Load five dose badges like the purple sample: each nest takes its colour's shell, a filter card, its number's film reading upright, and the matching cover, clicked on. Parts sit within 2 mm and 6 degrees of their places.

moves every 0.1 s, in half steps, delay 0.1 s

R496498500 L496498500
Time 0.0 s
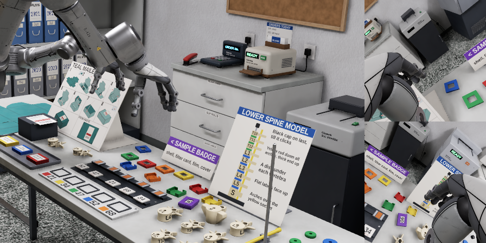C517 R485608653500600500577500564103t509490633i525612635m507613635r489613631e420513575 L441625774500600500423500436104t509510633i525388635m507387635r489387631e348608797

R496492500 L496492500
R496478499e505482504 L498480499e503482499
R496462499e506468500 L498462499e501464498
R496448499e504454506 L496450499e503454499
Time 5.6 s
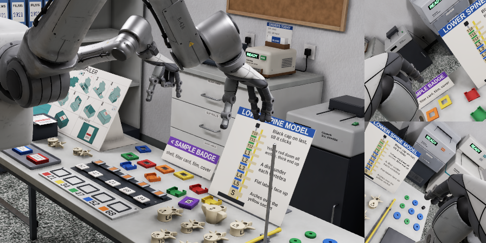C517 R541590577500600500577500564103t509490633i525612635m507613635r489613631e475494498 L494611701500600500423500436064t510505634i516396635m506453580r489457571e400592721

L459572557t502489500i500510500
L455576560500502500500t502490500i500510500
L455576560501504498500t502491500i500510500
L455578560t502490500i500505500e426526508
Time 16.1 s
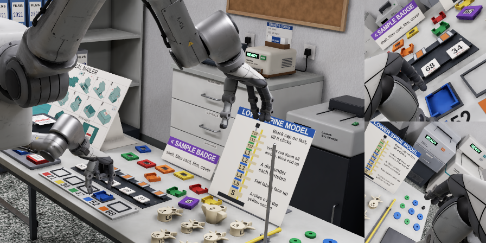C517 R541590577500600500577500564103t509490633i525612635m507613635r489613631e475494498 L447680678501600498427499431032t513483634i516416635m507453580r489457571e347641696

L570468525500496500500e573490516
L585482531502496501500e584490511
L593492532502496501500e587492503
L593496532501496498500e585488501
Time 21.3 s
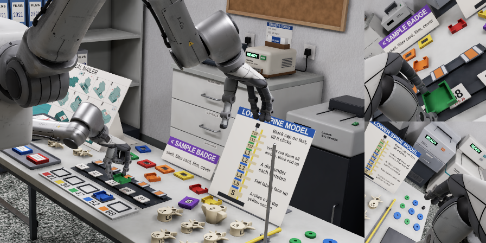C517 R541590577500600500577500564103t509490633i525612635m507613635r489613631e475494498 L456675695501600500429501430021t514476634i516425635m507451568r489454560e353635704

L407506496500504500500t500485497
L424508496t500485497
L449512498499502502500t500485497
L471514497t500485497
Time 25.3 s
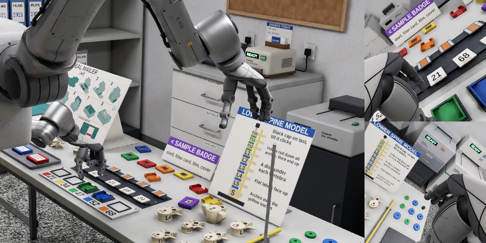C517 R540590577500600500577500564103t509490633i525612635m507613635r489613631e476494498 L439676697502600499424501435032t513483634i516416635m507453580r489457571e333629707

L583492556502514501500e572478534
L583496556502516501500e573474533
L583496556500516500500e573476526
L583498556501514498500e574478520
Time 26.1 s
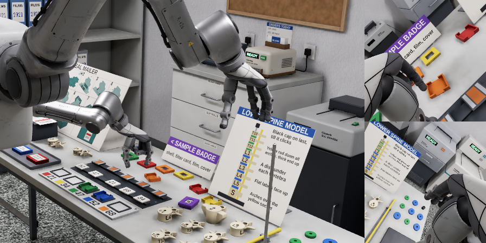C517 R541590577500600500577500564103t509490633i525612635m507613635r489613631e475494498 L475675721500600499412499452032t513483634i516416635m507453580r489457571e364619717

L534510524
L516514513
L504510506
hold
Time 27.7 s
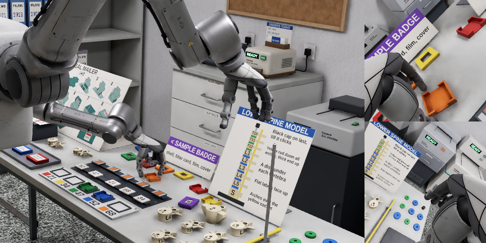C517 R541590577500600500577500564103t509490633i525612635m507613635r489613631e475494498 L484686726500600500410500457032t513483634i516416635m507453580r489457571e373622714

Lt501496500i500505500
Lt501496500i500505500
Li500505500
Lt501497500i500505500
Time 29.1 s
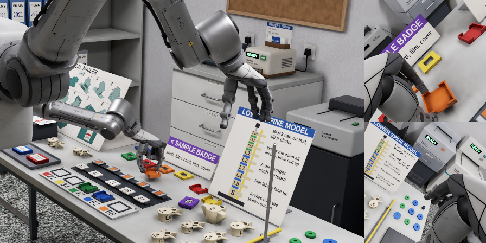C517 R541590577500600500577500564103t509490633i525612635m507613635r489613631e475494498 L484680724501600500411501455021t514476634i516425635m507453573r489456565e372620716

L466484410500490500500t501485497m500500497r500499497
L463494402500488500500t501485497i502514497m500500497
L464500400497486501500t501485497m500499498r500499498e491538469
L464500398497486501500t501486497m500499498r500498499e496538466
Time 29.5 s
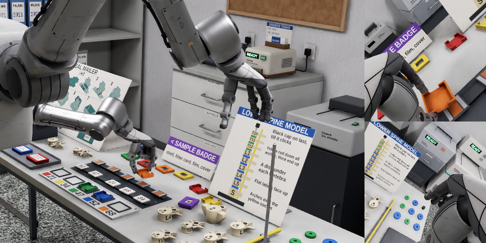C517 R541590577500600500577500564103t509490633i525612635m507613635r489613631e475494498 L477676707501600500415501448021t514476634i516425635m507453570r489455561e367626711

L464500400499488502500t501486497m500499499e498542461
L462502398499488502500t501486497e501544453
L462502399500488500500t501486497e504542450
L464502400500488500500t501486497e505542448
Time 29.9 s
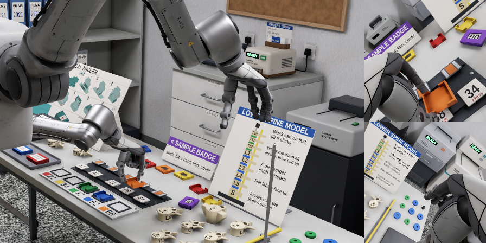C517 R541590577500600500577500564103t509490633i525612635m507613635r489613631e475494498 L471676689501600500419501441021t514476634i516425635m507452568r489453560e366635703

L467504408497490501500t501486497
L472506423497492501500t501486497
L479510443499494502500t501486497
L486514465t501486497
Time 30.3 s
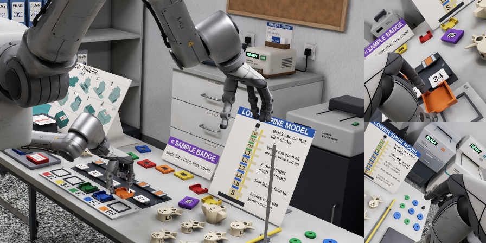C517 R541590577500600500577500564103t509490633i525612635m507613635r489613631e475494498 L463676667502600499425500434021t514476634i516425635m507452568r489453560e366644692

L491514484t501486497
L496508494t501486497
Lt501486497
Lt501486497
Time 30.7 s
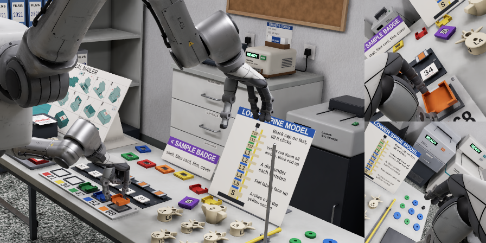C517 R541590577500600500577500564103t509490633i525612635m507613635r489613631e476494498 L461679662501600499426500433021t514476634i516425635m507452568r489453560e366646688

Lt501486497
L497502501t501486497
L497508503499498497500t501486497
L497514503t500486497
L497514501t500486497
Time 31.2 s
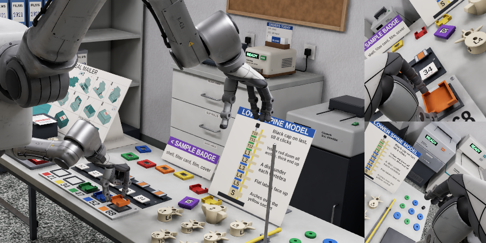C517 R541590577500600500577500564103t509490633i525612635m507613635r489613631e475494498 L461680662501600499426500432021t514476634i516425635m507452568r489453560e366646688

L498512499t500486497
L498510499t500486497e501498503
L498506499t500486497e503498503
L497502501t500486497e501498503
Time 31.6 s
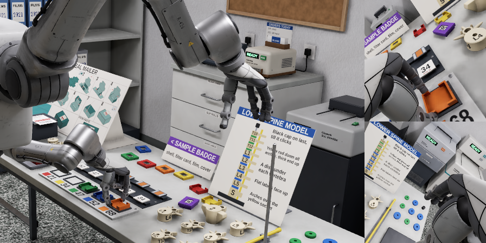C517 R541590577500600500577500564103t509490633i525612635m507613635r489613631e475494498 L461683662501600499426500432021t514476634i516425635m507452568r489453560e365646688

Lt500486497
Lt500486497
Lt500486497
Lt500493499i501507499
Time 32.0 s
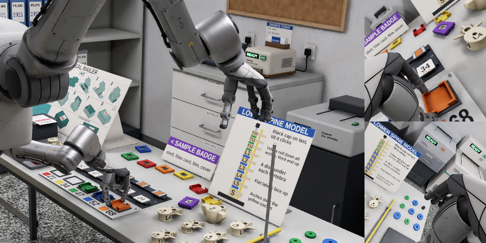C517 R541590577500600500577500564103t509490633i525612635m507613635r489613631e476494498 L461683663502600499426500432021t514476634i516425635m507452568r489453560e365646688

Lt500501500i500501500
Li500499500
hold
Lt500500499i500499500
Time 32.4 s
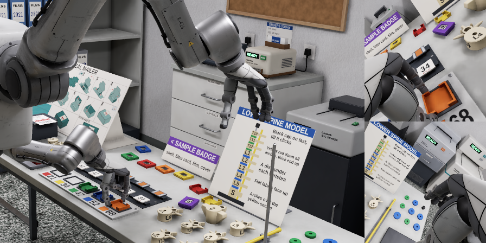C517 R541590577500600500577500564103t509490633i525612635m507613635r489613631e476494498 L461683663502600499426500432024t514478634i516424636m507452568r489453560e365646688

Lt500501500i500499500
Lt499505500i500495500m500500501
Lt499506501i500492500m500501506r500502505
Lt499503500i500494500r500501505
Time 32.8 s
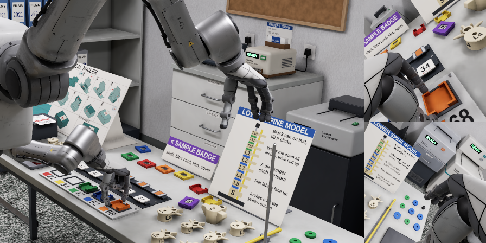C517 R541590577500600500577500564103t509490633i525612635m507613635r489613631e476494498 L461683663502600499426500432025t514479634i516423636m507452568r489453560e365646688

Lm500500507r500501506
Lm500500506r500501505
Lm500500505r500501505
Lm500500503r500502504
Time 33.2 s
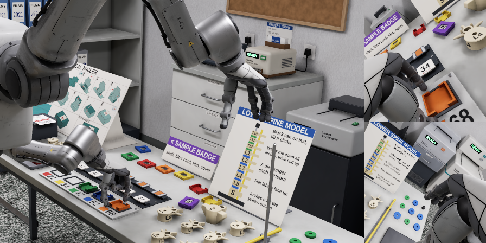C517 R541590577500600500577500564103t509490633i525612635m507613635r489613631e476494498 L461683663502600499426500432032t513483634i516416636m507453577r489455567e365646688

L498496499m500500502
L497486501
L499472502
L515464512
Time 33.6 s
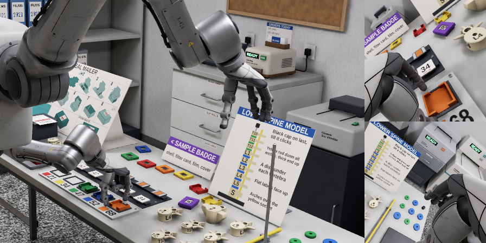C517 R541590577500600500577500564103t509490633i525612635m507613635r489613631e476494498 L461682663502600499426500432032t513483634i516416636m507453580r489457571e365646688

L542462531500502500500
L566468547502504501500e558472529
L576482557502504501500e561466530
L581492561500504500500e558466527
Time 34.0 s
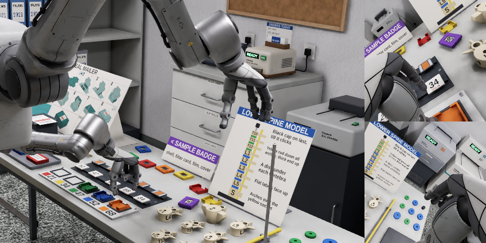C517 R541590577500600500577500564103t509490633i525612635m507613635r489613631e476494498 L470675668501600499425500433032t513483634i516416636m507453580r489457571e373643692

L583496562500506500500e558466522
L583496562501506498500e557466518
L583496562501506498500e559464514
L583496562501506498500e560464510
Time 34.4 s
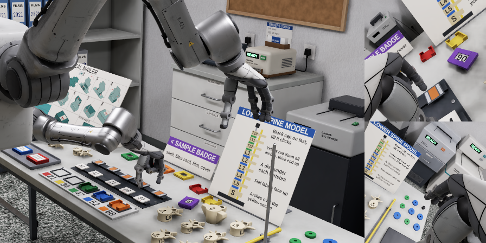C517 R541590577500600500577500564103t509490633i525612635m507613635r489613631e475494498 L488675681500600499423499436032t513483634i516416636m507453580r489457571e385635697

L583498562501506498500e562462507
L584498560501506498500e564460501
L582498560501506498500e566460496
L573500556501506496500e563462492
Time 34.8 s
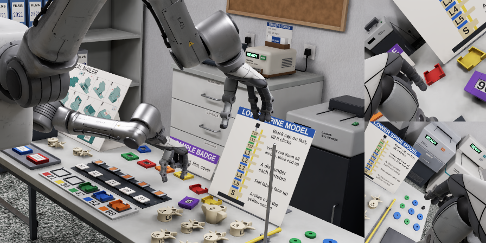C517 R541590577500600500577500564103t509490633i525612635m507613635r489613631e475494498 L507675694499600499420499440032t513483634i516416636m507453580r489457571e399627698

L563502548
L545506534501502498500
L526512523503502499500
L509512510
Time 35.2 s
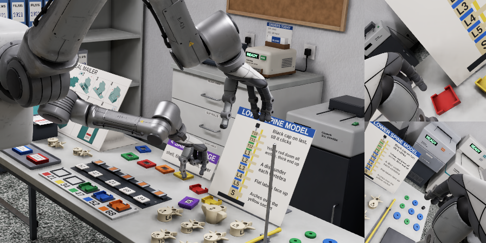C517 R541590577500600500577500564103t509490633i525612635m507613635r489613631e475494498 L521675704499600499418499442032t513483634i516416636m507453580r489457571e411620696

L500506504
hold
hold
hold
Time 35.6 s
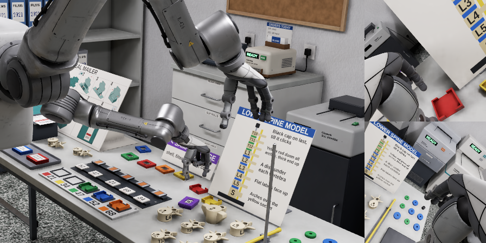C517 R541590577500600500577500564103t509490633i525612635m507613635r489613631e475494498 L523677706500600500418500443032t513483634i516416636m507453580r489457571e413619694

L498508499
L496518499
L496526499
L496530499
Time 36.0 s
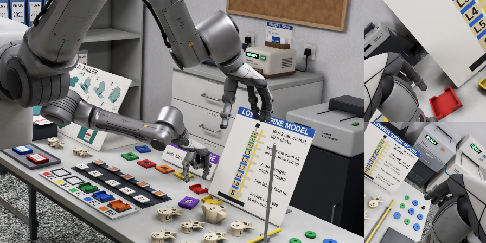C517 R541590577500600500577500564103t509490633i525612635m507613635r489613631e475494498 L523680706500600500418500443032t513483634i516416636m507453580r489457571e413620694

L496528499
L497520501
hold
hold
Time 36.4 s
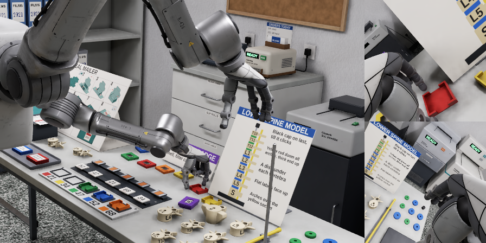C517 R541590577500600500577500564103t509490633i525612635m507613635r489613631e475494498 L523686706500600500418500443032t513483634i516416636m507453580r489457571e413622691

L496498499
hold
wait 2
Lt501497500i500504500
Lt501496500i500505500
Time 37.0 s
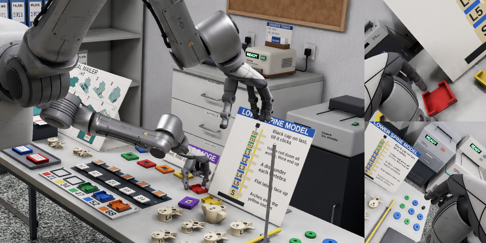C517 R541590577500600500577500564103t509490633i525612635m507613635r489613631e475494498 L523686705500600500418500443032t513483634i516416636m507453580r489457571e413622691

Li500505500
Lt501497500i500505500
Lt501497500i500505500
Li500505500
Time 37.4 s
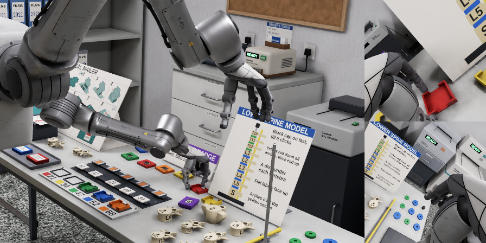C517 R541590577500600500577500564103t509490633i525612635m507613635r489613631e475494498 L523686705500600500418500443025t514479634i516422636m507453580r489457571e413622691

Lt500501501i500503500
Lt500496500i500505499m500500499
Lt501489498i501510497m500500497r500500497
Lt501485497i501513497m500500496
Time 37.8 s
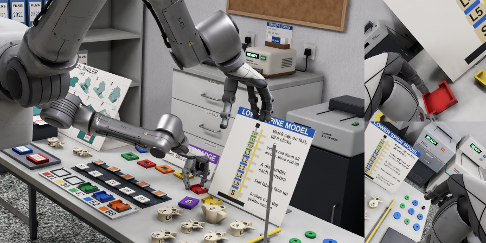C517 R541590577500600500577500564103t509490633i525612635m507613635r489613631e475494498 L523686705500600500418500443023t514479634i516425636m507453580r489457571e413622691

L497492501t501486497r500500497
L498480499t501485497i502514497m500500497r500500497
L487466501t501486497m500500497r500500497
L468456505t501486497m500500497r500500497
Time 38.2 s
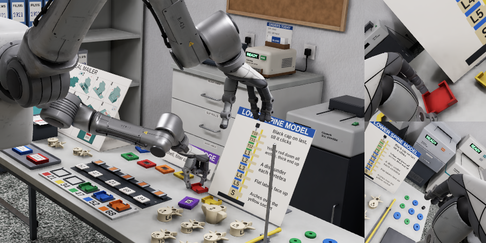C517 R541590577500600500577500564103t509490633i525612635m507613635r489613631e475494498 L523684705500600500418500443021t514476634i516425635m507453576r489457567e413622691

L443458510498498499500t501486497m500500497r500499497e448502546
L418470513t501486497m500500497r500499497e427510551
L397486516500498500500t501486497m500500497r500499497e409518546
L390494518500496500500t501486497m500500497r500499498e404520538
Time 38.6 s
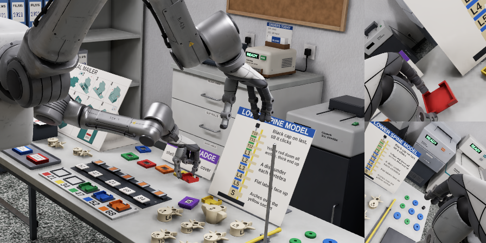C517 R541590577499600500577500564103t509490633i525612635m507613635r489613631e475494498 L512676707501600500419501442021t514476634i517425635m507453572r489456563e402623700

L390498518497496501500t501486497m500499497r500499498e402516533
L388500517497496501500t501486497r500498499e401512528
L388502517499496502500t501486497e400508526
L388502519499496502500t501486497e400504521
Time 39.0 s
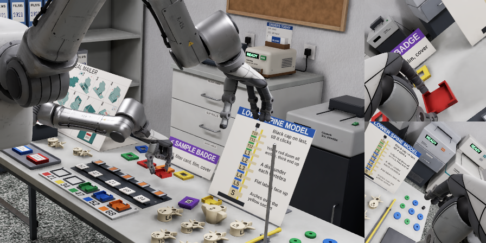C517 R541590577500600500577500564103t509490633i525612635m507613635r489613631e475494498 L489675711502600500420501440021t514476634i517425635m507452568r489454561e380627708

L388502519497496501500t501486497e399498517
L388502519497496501500t501486497e398492514
L388500517499496502500t501486497e398488510
L390500518500494500500t501486497e397482505
